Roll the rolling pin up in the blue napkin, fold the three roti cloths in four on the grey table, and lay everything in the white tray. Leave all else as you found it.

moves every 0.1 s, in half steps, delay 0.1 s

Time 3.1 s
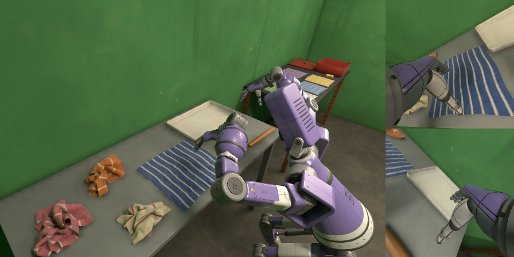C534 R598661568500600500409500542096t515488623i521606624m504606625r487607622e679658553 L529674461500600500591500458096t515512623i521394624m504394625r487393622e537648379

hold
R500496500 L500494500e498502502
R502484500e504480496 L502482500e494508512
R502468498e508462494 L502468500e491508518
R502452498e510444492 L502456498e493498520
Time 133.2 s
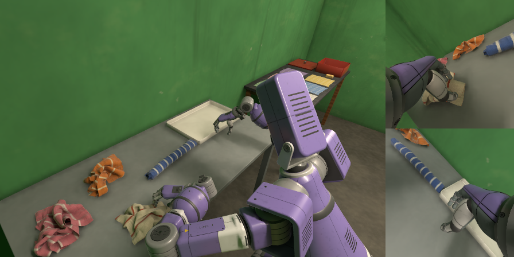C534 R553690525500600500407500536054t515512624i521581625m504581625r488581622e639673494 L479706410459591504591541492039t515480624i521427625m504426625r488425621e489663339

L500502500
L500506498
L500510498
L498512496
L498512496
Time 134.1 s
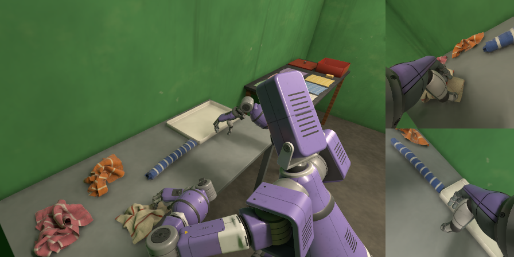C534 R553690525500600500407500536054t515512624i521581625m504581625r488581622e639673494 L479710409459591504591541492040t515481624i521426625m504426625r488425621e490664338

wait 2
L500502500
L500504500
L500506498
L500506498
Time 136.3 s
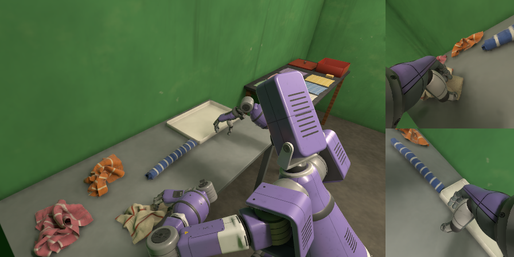C534 R553690525500600500407500536054t515512624i521581625m504581625r488581622e638673494 L480712409459591504591541492038t515479624i521426625m504426625r488425621e490665338

L516504501t500504501
L514506501
L514506503t500506501
L516506501t500508501
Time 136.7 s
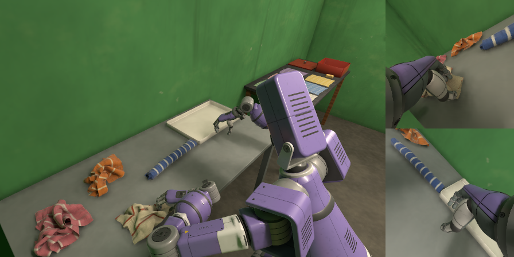C534 R553690525500600500407500536054t515512624i521581625m504581625r488581622e638673494 L483712409459591505591541492035t515476624i521426625m504426625r488425621e490667340

L518508501t500510501
L518508501t499511501
L518508503t499512501
L516508501t499514501
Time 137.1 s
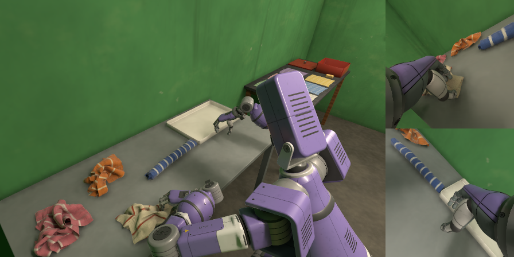C534 R553690525500600500407500536054t515512624i521581625m504581625r488581622e638673494 L486712409459591505591541492034t515475624i521426625m504426625r488425621e490668341

L516510501t500515501
L518510501t500517502
L516508501t500519502
L514508501t500520502
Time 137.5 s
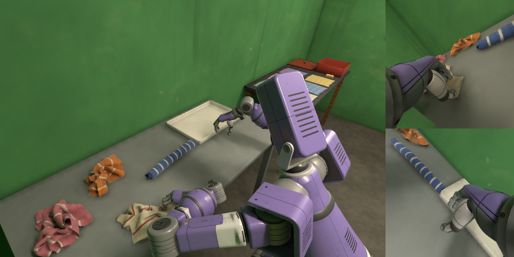C534 R553690525500600500407500536054t515512624i521581625m504581625r488581622e638673494 L489713410459591505591541492033t515474623i521426625m504426625r488425621e488662347

L512510498t500521501
Lt500522501
Lt500523501
L504512500t500523501
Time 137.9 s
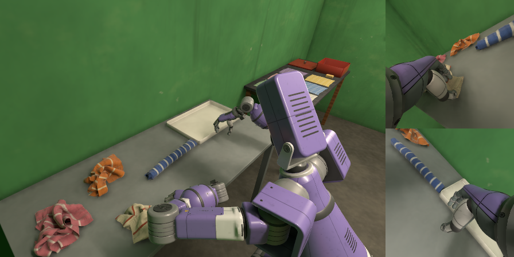C534 R553690525500600500407500536054t515512624i521581625m504581625r488581622e638673494 L491712410459591505591541492035t515476623i521426625m504426625r488425621e487655352

Lt500523501
Lt500524501
Lt500524501e499480518
Lt500525500
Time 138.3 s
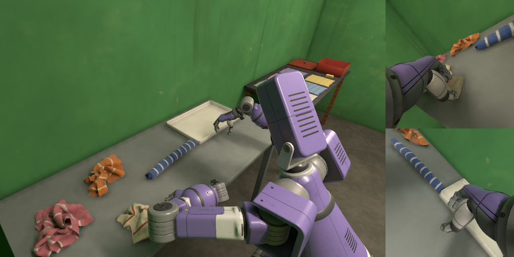C534 R553690525500600500407500536054t515512624i521581625m504581625r488581622e638673494 L492712410459591505591541492037t515477624i521426625m504426625r488425621e487655353

Lt500525500
Lt500524500
L502514498496500498500t500517501m500501500r500501500
L498510500494502492500t500506501i500502500r500504500
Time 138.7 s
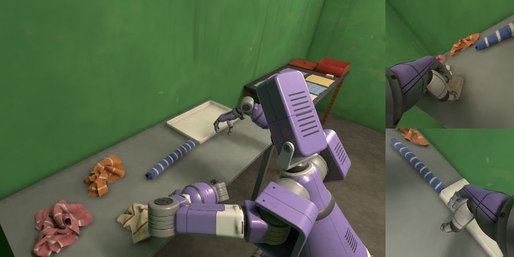C534 R553690525500600500407500536054t515512624i521581625m504581625r488581622e639673494 L491712410459591505591541492038t515479624i521426625m504426625r488425621e487652355

L496508502495504486500t500496499i500506499m500503499r500507500
L494508502495504484500t501486497i500512498m500506499
L494506500497504482500t502478494i500515496m500509498r500505500
L494504500497502482500t501483496i500511498r500504500
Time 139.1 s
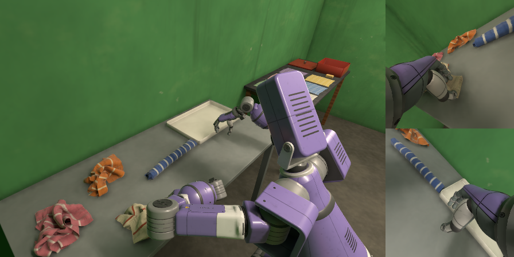C534 R553690525500600500407500536054t515512624i521581625m504581625r488581622e639673494 L491713410467594503594533489028t515474623i521432624m504429624r488431621e487650351

L496502500499502482500t500494498i500505499r500505500
L498502502499502484500t499504502i500498501m500500501r500502500
L498502502499502484500t499512504i500492502m500497502r500498500
L498504502497502482500t499516505i500488503m500495502r500494500
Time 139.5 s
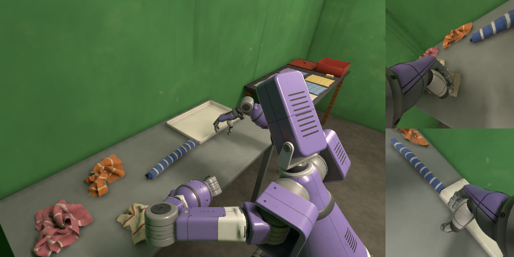C534 R553690525500600500407500536054t515512624i521581625m504581625r488581622e639673494 L491714410478598502597522488005t517459619i521443622m504436623r488435621e486648346

L498504500497502482500t499512503i500492502m500497501r500496500
L498504500497504482500t499509502i500495501m500498500r500497500
L500506500497504482500t499508501e501488484
L500506500498502488500t500508501
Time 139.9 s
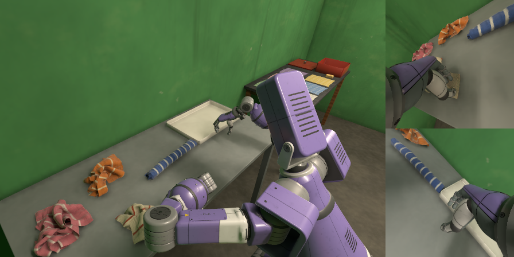C534 R553690525500600500407500536054t515512624i521581625m504581625r488581622e639673494 L491714410492600500599508485025t515471623i521431625m504431625r488431621e487647342

Lt500508501
hold
Lt500506501
Li501500500
Lt500508501i500497500m500497500r500497500
L500504500t500508501
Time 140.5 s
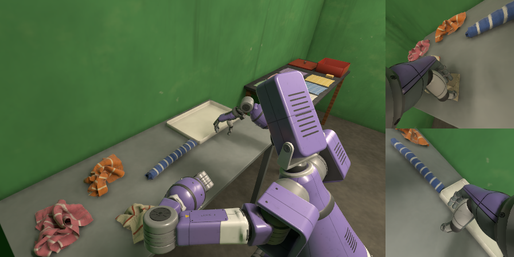C534 R553690525500600500407500536054t515512624i521581625m504581625r488581622e639673494 L491714410497600500599503485031t515476624i521431625m504431625r488430621e487645341

L498504500t501510501i500496500m500496500r500496500
L496506500t501509501
L496504500t501509500i500497500m500497500r500497500
L496504500t501508500i500497500m500497500r500497500
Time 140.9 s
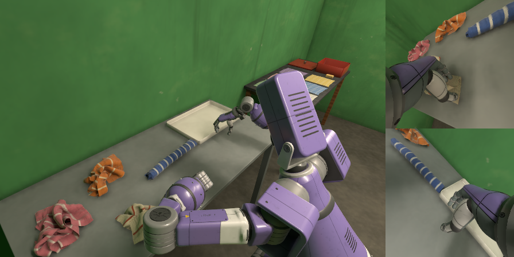C534 R553690525500600500407500536054t515512624i521581625m504581625r488581622e639673494 L490714411497600500599503485041t515483625i521426625m504426625r488426621e487645341

L496504500t501507500i500497500m500496500r500497500
L494504500t501506500i500497500m500496500r500497500
Lt501506500i500495500m500495500r500495500
L496504500i500496500
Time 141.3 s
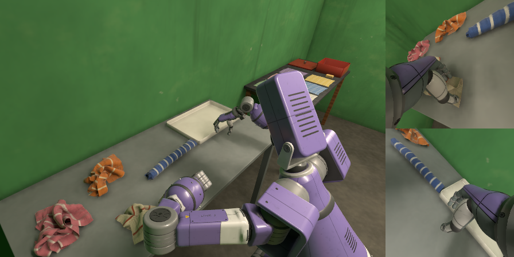C534 R553690525500600500407500536054t515512624i521581625m504581625r488581622e639673494 L489714411497600500599503484053t515490625i521423625m504422625r488422621e487645340

L494504500t501505499i500495500m500496500r500495500
L494504500r500496500
L496504500t501504499i500496500m500496500r500495500
L496504500r500495500
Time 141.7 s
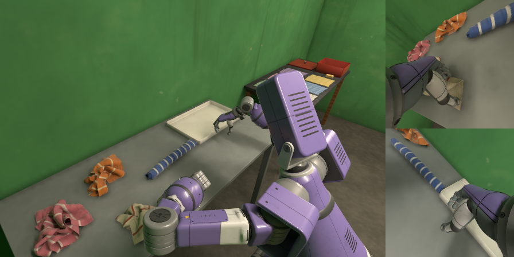C534 R553690525500600500407500536054t515512624i521581625m504581625r488581622e639673494 L488714411497600500599503485062t515494624i521417625m504417625r488417621e487645340

L494504500t500504500i500496500m500496500r500493500
L494504500t500502501
L494502502t500503501i500496500m500495501r500493500
L494504500m500495501
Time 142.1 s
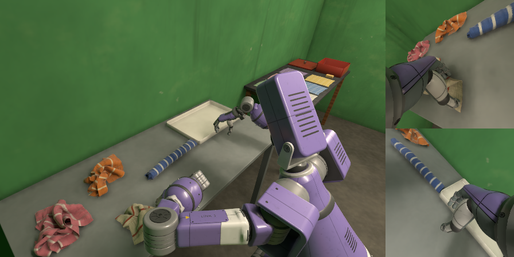C534 R553690525500600500407500536054t515512624i521581625m504581625r488581622e639673494 L487714411497600500599503484070t515498624i521413625m504414625r488411621e487645339

L494504500t500503500i500496500m500494500
L494504500i500497500r500499500
L494504500t500503500i500496500m500494500r500499500
L494504500i500497500m500494500
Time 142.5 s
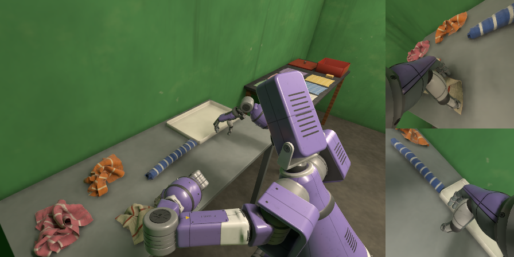C534 R553690525500600500407500536054t515512624i521581625m504581625r488581622e639673494 L486714411497600500599503484078t515501624i521409625m504409625r488407621e487645339

L494504500t501503500i500496500m500493500r500497500
L494504500i500497500m500493499
L494502500t500503500i500496500m500494500r500496500
L494502500t500503500i500497500m500499500r500496500
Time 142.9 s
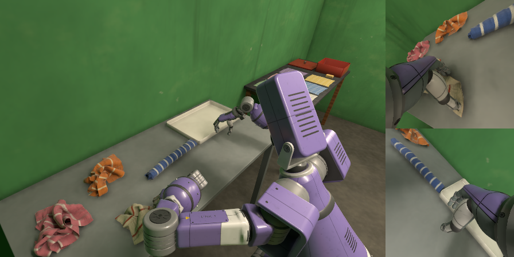C534 R553690525500600500407500536054t515512624i521581625m504581625r488581622e639673494 L485714411497600500599502484088t515505624i521404625m504401625r488404621e487645339

L494504500m500501500r500496500
Lt500501500m500502500r500497500
Lt500499500
Lt500498501
hold
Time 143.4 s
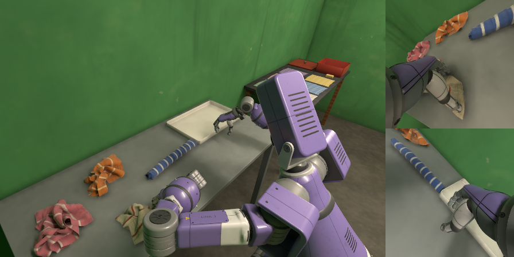C534 R553690525500600500407500536054t515512624i521581625m504581625r488581622e639673494 L484714411497600500599503485091t516508624i521402625m504401625r488401622e487645339

L500502500t499497501
L500498500i500501500m500501500r500502500
L500490500t499493501i500504500m500503500r500506500
L500482500t500487502i500507501m500504500r500506500
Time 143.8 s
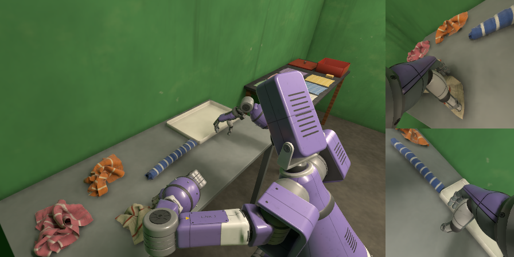C534 R553690525500600500407500536054t515512624i521581625m504581625r488581622e639673494 L484714411497600499599502485089t515505625i521403625m504402625r488402622e487645339

L500478500t500486501i500507501m500504500r500505500
L500484500t500504499i500496500m500498500r500496500
L500490500t500508498i500495499m500498500r500496500
L502496500
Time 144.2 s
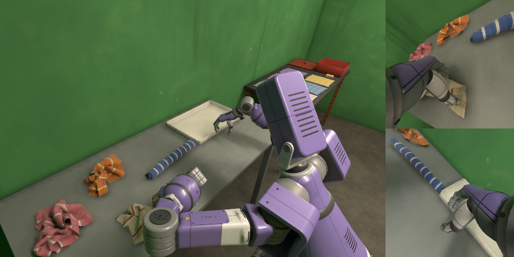C534 R553690525500600500407500536054t515512624i521581625m504581625r488581622e639673494 L484710411497600500599503485078t515498626i521405626m504404625r488404622e487644338

L504498498t500501499i500501499m500502500r500502500
L506500498500498498500t500496500i500502500r500502500
L508500496t500488501i500506501m500505500r500505500
L508500496500498500500t500499500i500502500m500501500
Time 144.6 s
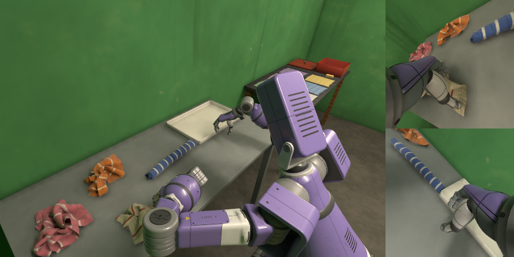C534 R553690525500600500407500536054t515512624i521581625m504581625r488581622e639673494 L485710411498600500599502485080t515500624i521405625m504405625r488405622e487644338

L510500496500498500500t500493500i500506500m500503500r500506500
L510502494500496500500t500501499i500500499m500503500r500502500
L512502494t500497500i500505500m500505500r500505500
L512500494500498498500t500497500i500505500m500505500r500505500
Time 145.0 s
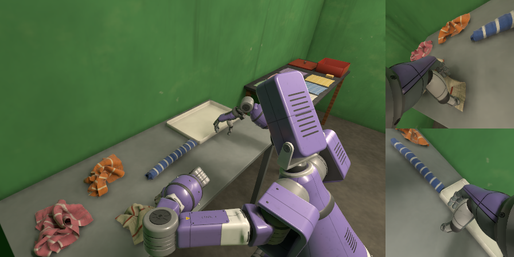C534 R553690525500600500407500536054t515512624i521581625m504581625r488581622e639673494 L487710410498600500599502487070t515494624i521410625m504409625r488410622e487644338

L512498494500496498500t500496500i500506500m500508500
L512500494i500505500m500505500r500505500
L512500494500498500500t500494500i500505500m500505500r500505500
L512500494500498498500t500496500i500505500m500505500r500505500
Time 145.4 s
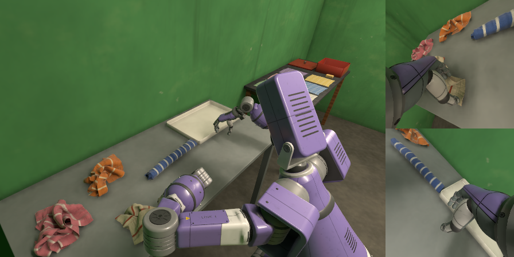C534 R553690525500600500407500536054t515512624i521581625m504581625r488581622e639673494 L490710409498600500599502489059t515491624i521417625m504416625r488416622e487644338

L510500494500496498500t500494500i500505500m500505500r500505500
L508502496i500505500m500505500r500505500e500494506
L508500496t500496500i500505500m500505500r500505500
L506500498500498500500t500496500i500505500m500505500r500505500
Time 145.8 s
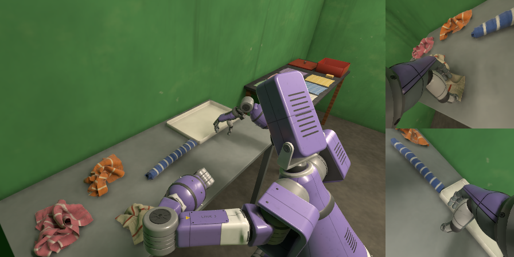C534 R553690525500600500407500536054t515512624i521581625m504581625r488581622e639673494 L492710408499600500600501491047t515485624i521423625m504422625r488423622e487644339

L506500496t500496500i500504500m500505500
Lt500496500
L502502500t500493499i500504500r500506500
L500506500t501485497i500509498m500504499r500506500
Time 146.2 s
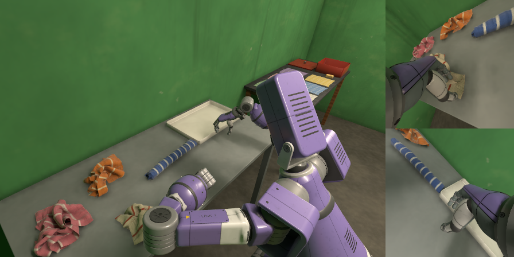C534 R553690525500600500407500536054t515512624i521581625m504581625r488581622e639673494 L493710408499600500600501492037t515480625i521428625m504428625r488427622e487644339

L500510500t500499500i500499500m499500500r500499500
L500514500t500504501m500499501
L500516500i500495501
L500514500m500499500r500499500
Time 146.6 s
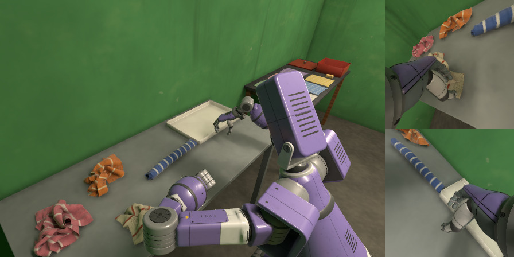C534 R553690525500600500407500536054t515512624i521581625m504581625r488581622e639673494 L493712408499600500600501492033t515477624i521428625m504428626r488427622e487645340

L500512500
hold
hold
hold
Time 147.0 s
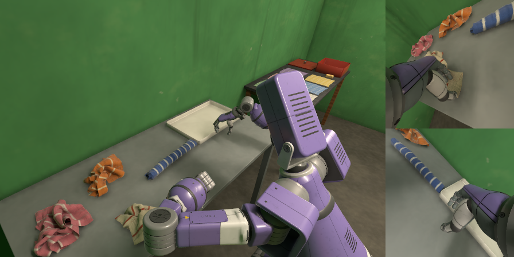C534 R553690525500600500407500536054t515512624i521581625m504581625r488581622e639673494 L493714408499600500600501492036t515478625i521428625m504428625r488427622e487646340

hold
L500502500
L500504500
hold
L500506500
hold
L500506500500500498500t500499499i500501500m500501500r500502500
Lt500495499r500506500
Lt501491499i500504500m500502500
Lt501487498i500507499m500503500
Lt501486496i500508498m500504499
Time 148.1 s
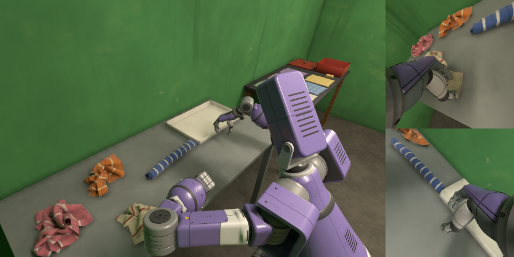C534 R553690525500600500407500536054t515512624i521581625m504581625r488581622e638673494 L493714408499600500600501492031t515474624i521429625m504429625r488432622e487646340

Lt500489497i500508498m500504499r500502500
L500506498t500496499i500504500r500503500
Li500502500
L500500500500500500500t499514504i500494502m500499502r500497500
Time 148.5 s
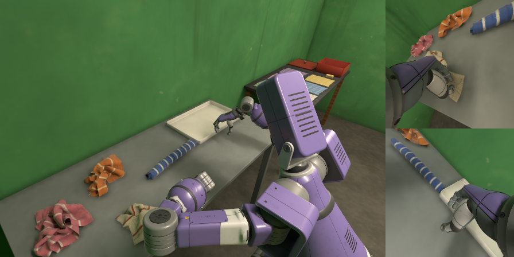C534 R553690525500600500407500536054t515512624i521581625m504581625r488581622e639673494 L493715408499600500600501492010t516461621i521437624m504434624r488435622e487646340

Li500493502m500498502
Li500493502
Li500495502m501498502
Li500496501
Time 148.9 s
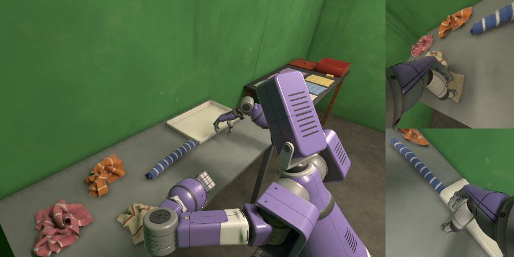C534 R553690525500600500407500536054t515512624i521581625m504581625r488581622e639673494 L493714408499600500600501492026t515473624i521432625m504433625r488432622e487646340

Lm500498501
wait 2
Lt500499500i500499500m500499500r500501500
L500506500t500498500i500501500m500501500r500502500
Lt500499500r500501500
Lt500496499i500503499r500505500
Lt501490498i500506499m500503499r500506500
L500506500t501484496i500509498m500505499
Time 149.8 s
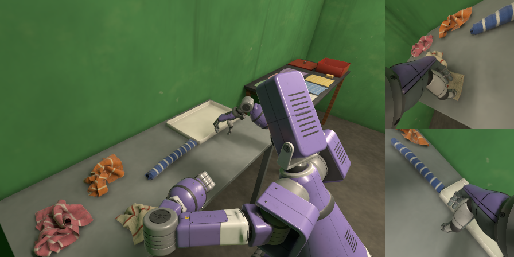C534 R553690525500600500407500536054t515512624i521581625m504581625r488581622e638673494 L493714408499600500600501492025t515473624i521432625m504433625r488434622e487646340

L500506500t501485496i500509498m500505499
Lt501489497i500507498m500504499r500502500
Li500505499m500503499r500502500
L500506498t499512504i500494502m500497502r500501500
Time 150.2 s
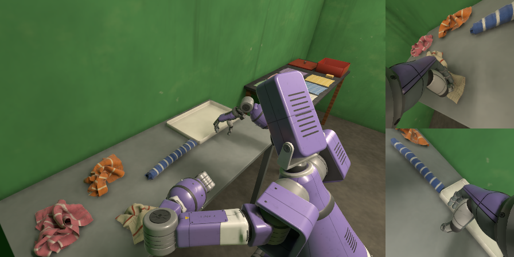C534 R553690525500600500407500536054t515512624i521581625m504581625r488581622e639673494 L493715408499600500600501492000t516455620i521442623m504440623r488439622e487647340

Lt499507503i500497502m500499502r500502500
Lt499510503i500496502r500499500
L500506500t500500501m500498501r500502500
L500508500t500493498i500501500m500501500
Lt501488496i500503499m500502499
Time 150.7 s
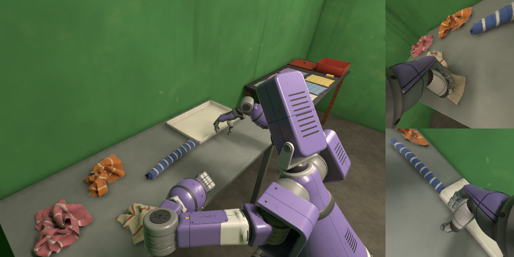C534 R553690525500600500407500536054t515512624i521581625m504581625r488581622e639673494 L493714408499600501600501492008t515464623i521442624m504440624r488440622e487647340

L500506498t501487495i500505498m500503499r500502500
hold
Lt500497500i500502500
Lt499510504i500499502m500500502r500499500
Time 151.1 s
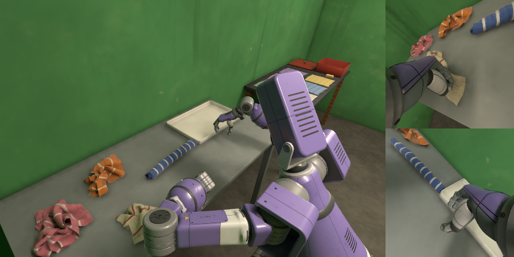C534 R553690525500600500407500536054t515512624i521581625m504581625r488581622e638673494 L493715408499600501600501492000t516454620i521444623m504442623r488443622e487647340

Lm500500502
L500506500t500503501i500498501m500499501r500501500
Lt501493498i500501499m500501500r500503500
Lt501500500i500498501m500499501
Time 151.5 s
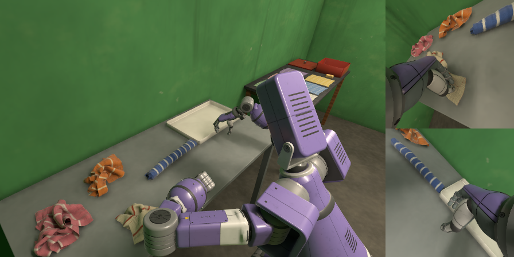C534 R553690525500600500407500536054t515512624i521581625m504581625r488581622e639673494 L492714408499600501600501492002t515461623i521444624m504443624r488443622e487647340

Lt501496499i500502500m500501500r500503500
Lt501492497i500505499m500502500
Lt501487495i500506498m500503499
Li500506498
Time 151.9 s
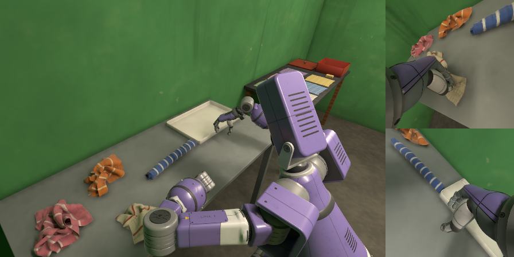C534 R553690525500600500407500536054t515512624i521581625m504581625r488581622e639673494 L492714408499600501600501492000t516455622i521446624m504445624r488447622e487647340

Lm500502499r500501500
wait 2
L500500500500500500500t500504503i500501501m500502502r500505500
hold
Lt500502502i500502501m500503501r500505500
